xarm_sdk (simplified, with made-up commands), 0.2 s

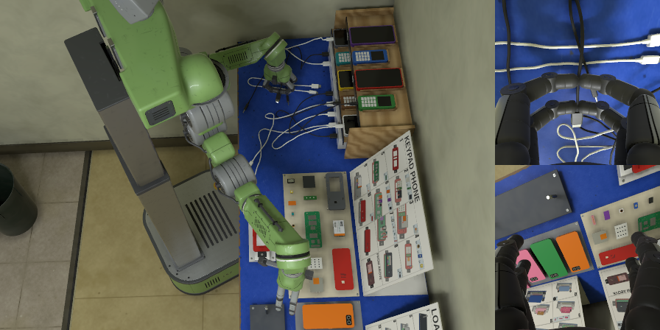R 98 -601 1006, 0 0 -100, 70 71 0, 126, tips 18 -74 147, 18 74 147, -18 74 147, -18 -74 147. L 443 79 837, 11 0 -99, 73 -68 8, 0, tips 18 8 130, 18 -7 129, -18 -8 130, -18 8 130. Base. Camera -124 -968 2527, 17 44 -88, 88 -47 -6
right.set_servo_cartesian([98.1, -601.0, 1006.4, -180.0, 0.1, 135.4])
right.set_gripper_position(850)
right.move_thumb(18.4, -73.9, 146.7)
right.move_index(18.4, 73.7, 146.7)
right.move_middle(-18.4, 73.7, 146.7)
right.move_ring(-18.4, -73.7, 146.7)
left.set_servo_cartesian([443.1, 79.1, 836.7, 175.4, -4.2, 47.5])
left.set_gripper_position(0)
left.move_thumb(18.2, 8.0, 130.1)
left.move_index(18.4, -6.6, 129.3)
left.move_middle(-18.4, -7.6, 130.0)
left.move_ring(-18.4, 8.0, 130.2)
base.move(0.0, 0.0, 0.0)

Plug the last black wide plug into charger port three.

right.set_servo_cartesian([98.2, -601.0, 1006.4, -179.9, 0.1, 135.4])
right.move_index(18.4, 73.6, 146.7)
right.move_middle(-18.4, 73.6, 146.7)
right.move_ring(-18.4, -73.6, 146.7)
left.set_servo_cartesian([456.3, 89.7, 843.2, 175.5, -4.2, 64.2])
left.move_thumb(18.2, 0.5, 125.6)
left.move_index(18.4, 4.4, 123.3)
left.move_middle(-18.4, 4.4, 123.0)
left.move_ring(-18.4, -4.0, 123.2)
